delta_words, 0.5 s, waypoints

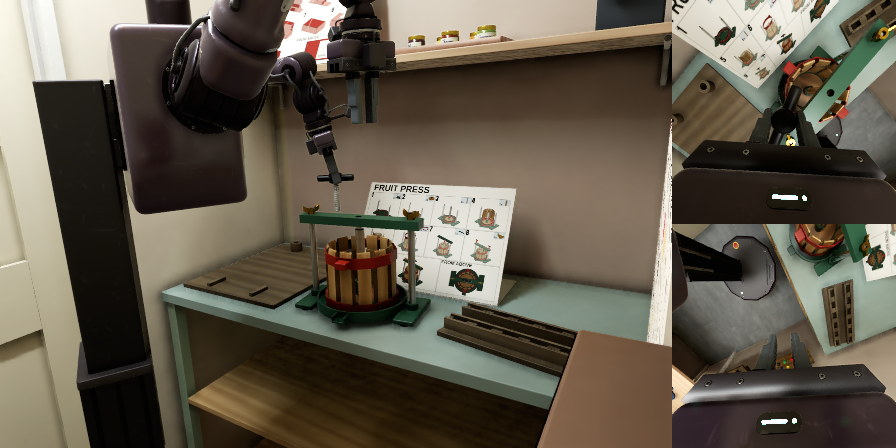R 47 13 831, 0 100 0, 84 0 55, 20. L -10 170 1218, 26 97 3, 10 0 -99, 33. Base. Camera 495, -1 23 97, 100 5 0

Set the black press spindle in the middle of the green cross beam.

R right 1 near 2 tipaway 0 L right 46 up 22 near 83 cw 1 close 33 B500500500
